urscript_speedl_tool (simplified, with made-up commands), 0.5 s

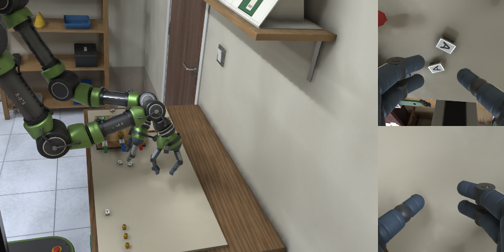R -9 830 1074, -7 98 -19, -100 -7 2, 35, tips 0 -27 146, 12 26 147, -12 25 147. L -160 882 1232, -32 94 8, 7 11 -99, 35, tips 0 26 145, 12 -25 146, -12 -26 147. Base. Camera 957, 5 51 86, 100 -10 0

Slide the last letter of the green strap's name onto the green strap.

right: speedl(in_tool([0.000, 0.000, 0.000, 0.00, 0.00, 0.00]), a=5)
right: rq_move(184)
right: set_thumb([0.000, 0.000, 0.000])
right: set_index([0.000, 0.000, 0.000])
right: set_middle([0.000, 0.000, 0.000])
left: speedl(in_tool([0.015, 0.004, 0.040, 0.01, 0.02, 0.05]), a=5)
left: rq_move(185)
left: set_thumb([0.000, 0.000, 0.000])
left: set_index([0.000, 0.000, 0.000])
left: set_middle([0.000, 0.000, 0.000])
set_base([0.000, 0.000, 0.000])
